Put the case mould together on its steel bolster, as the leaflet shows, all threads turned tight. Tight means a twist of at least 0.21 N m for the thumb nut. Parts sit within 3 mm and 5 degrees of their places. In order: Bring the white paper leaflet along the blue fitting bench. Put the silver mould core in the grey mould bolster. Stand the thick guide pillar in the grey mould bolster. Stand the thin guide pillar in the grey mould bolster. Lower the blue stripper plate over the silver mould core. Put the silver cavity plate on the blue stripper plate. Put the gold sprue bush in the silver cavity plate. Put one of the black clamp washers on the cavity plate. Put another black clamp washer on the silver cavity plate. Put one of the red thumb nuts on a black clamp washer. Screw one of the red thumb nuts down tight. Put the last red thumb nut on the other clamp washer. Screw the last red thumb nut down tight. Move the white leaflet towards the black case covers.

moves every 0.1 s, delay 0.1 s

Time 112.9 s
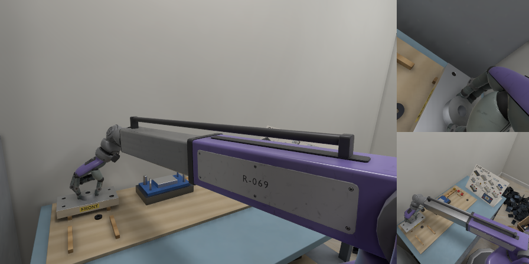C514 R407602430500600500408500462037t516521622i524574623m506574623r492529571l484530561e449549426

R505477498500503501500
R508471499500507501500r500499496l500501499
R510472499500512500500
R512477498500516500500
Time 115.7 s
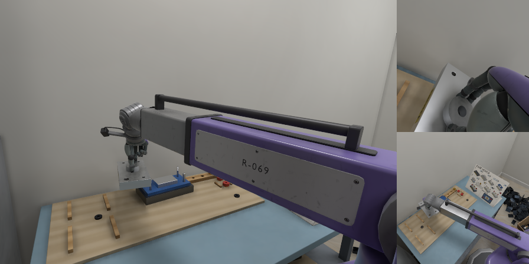C514 R445578440500600500480500598037t515521622i524573623m507574623r492529565l483531557e473528396

R516495509500520499500
R515495509500519499500
R515496509501519499500
R516496510501519499500
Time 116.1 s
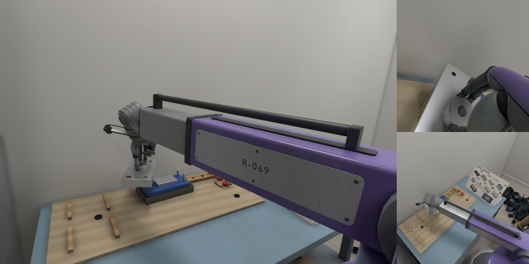C514 R451578444499600500509500600037t515521622i524573623m507574623r492529565l483531557e471528398

R515495512500520500500
R515495513500520500500
R515495513500519500500
R515495513500519499500
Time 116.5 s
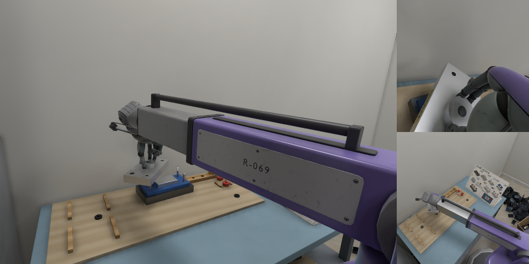C514 R457578449499600500537500593037t515521622i524573623m507574623r492529565l483531557e469528403

R514495513500519499500
R514495513500519500500
R514495513500519500500
R515495514500520500500t506542480r499500498
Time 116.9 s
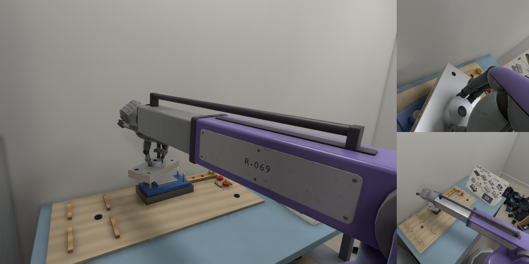C514 R463578455499600500561500579037t515521622i524573623m507574623r492529565l483531557e467528411

R515495514500520500500
R515495513500519500500
R513497511500519500500
R510500509500519500500
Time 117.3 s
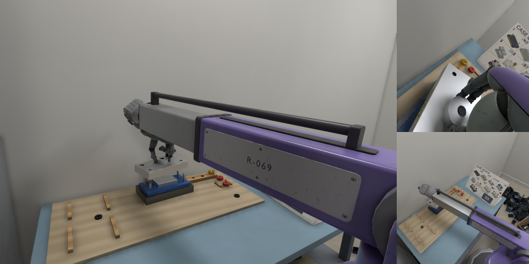C514 R468578461499600500581501559037t516521622i524573623m507573623r492528564l483531557e465528421

R507501506500515499500
hold
R501496500500502500500
R501495499
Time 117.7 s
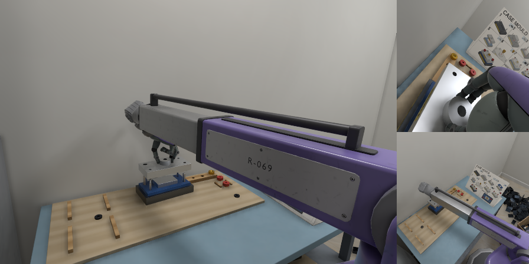C514 R471580463500600500590500544037t517521622i524573623m507573623r492528564l483531557e464529428

hold
R502495499500499500500
R501495498499498500500
R501496498499498500500
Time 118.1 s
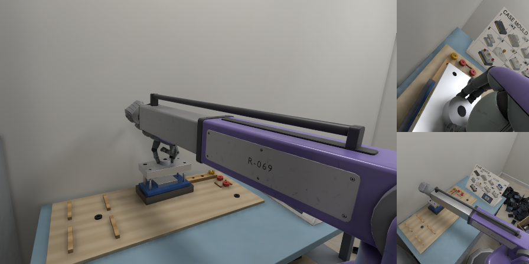C514 R471580463500600500590500544037t517521622i524573623m507573623r492528564l483531557e464529428

R501498499499498500500
R501500499
R501501499
R501501499
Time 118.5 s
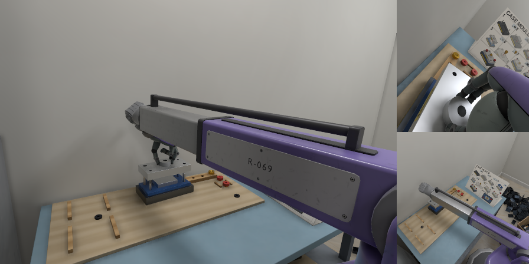C514 R470581463500600498589501546037t517521622i524573623m507573623r492528564l483531557e464530428

R501501499
R501501499
R502501499
R502500499t503542480
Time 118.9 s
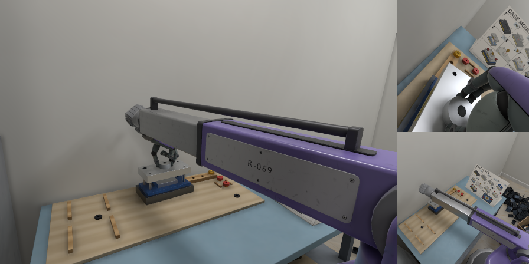C514 R470584463500600498589501546037t517521622i524573623m507573623r492528564l483531557e464532428

R502500500
R501500499
R501501499
R501501499
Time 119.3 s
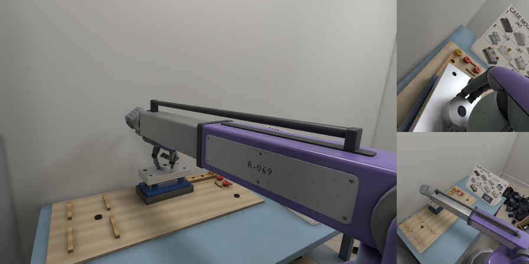C514 R470586463500600498589501546037t516521622i524573623m507573623r492528564l483531557e464535428

R501501499
R502500499
R501501499
R501502499
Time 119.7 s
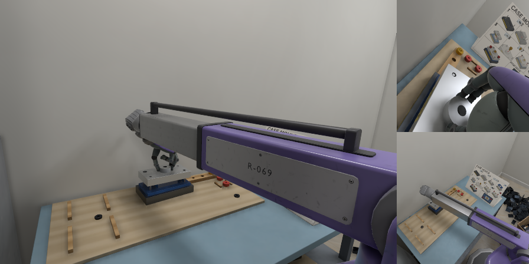C514 R470588463500600498589501546037t517522622i524574623m507574623r492528564l483531557e464536428

R501503499
R501504499t502540481
R501495499500500500500
hold
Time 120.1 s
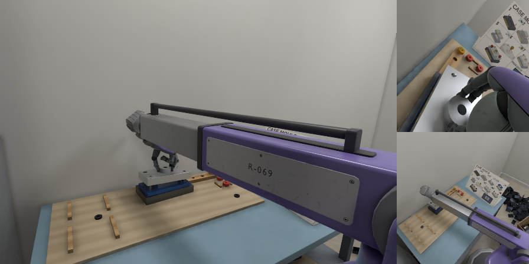C514 R470589463499600498589502546037t517522622i524575623m507574623r492528564l483531557e464537428

R501496498
hold
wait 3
R501498498501500499500
R501500498
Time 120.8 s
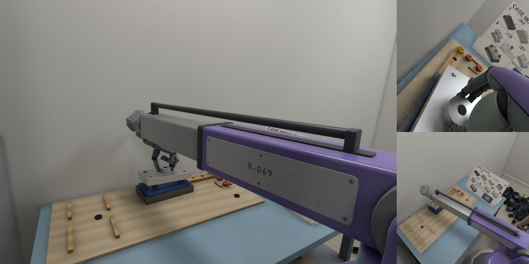C514 R470589463499600498589502546037t516523622i524575623m507575623r492528564l483531557e464537428

R501502498
R501504498
R501506498
R501496500500500500500
